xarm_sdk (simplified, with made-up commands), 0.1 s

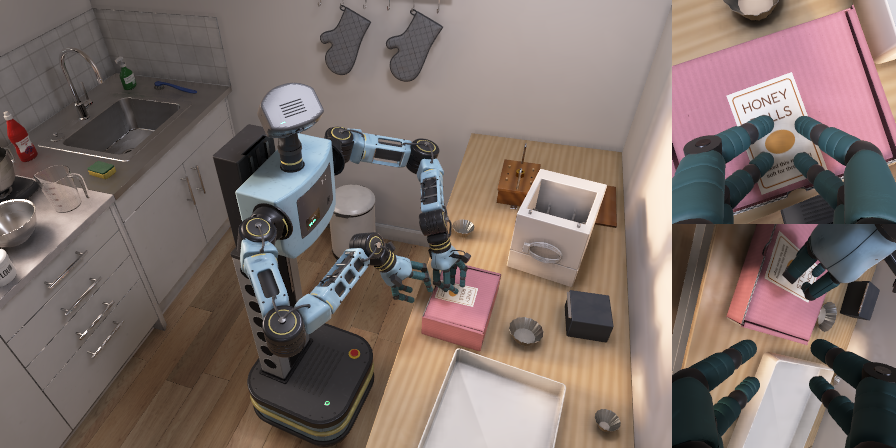R 455 -70 211, 54 29 -79, 69 37 62, 44, tips 19 -30 131, 19 30 131, -19 31 131, -19 -30 131. L 519 65 114, 37 -10 -93, -28 -96 -1, 16, tips 18 16 131, 19 -16 131, -19 -17 131, -19 17 131. Base. Camera 757 -1020 1306, -38 66 -65, 89 44 -7
right.set_servo_cartesian([455.2, -70.5, 210.6, 141.9, 0.0, 118.2])
right.set_gripper_position(337)
right.move_thumb(18.6, -30.3, 131.2)
right.move_index(18.6, 30.1, 131.2)
right.move_middle(-18.6, 30.9, 131.3)
right.move_ring(-18.6, -30.3, 131.0)
left.set_servo_cartesian([519.1, 65.2, 114.2, -179.2, -22.2, -16.8])
left.set_gripper_position(125)
left.move_thumb(18.3, 16.4, 130.9)
left.move_index(18.6, -16.2, 131.1)
left.move_middle(-18.6, -16.9, 131.3)
left.move_ring(-18.6, 16.8, 131.3)
base.move(0.0, 0.0, 0.0)

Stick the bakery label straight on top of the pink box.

right.set_servo_cartesian([455.2, -70.5, 210.4, 141.9, 0.0, 118.1])
right.move_index(18.6, 30.2, 131.2)
right.move_middle(-18.6, 30.5, 131.2)
right.move_ring(-18.6, -30.2, 130.8)
left.set_servo_cartesian([506.8, 63.6, 102.5, -179.4, -23.0, -17.9])
left.set_gripper_position(129)
left.move_thumb(18.3, 16.6, 131.0)
left.move_index(18.6, -17.0, 130.9)
left.move_middle(-18.6, -17.1, 130.7)
left.move_ring(-18.6, 16.8, 131.4)
base.move(0.1, 0.0, 0.0)
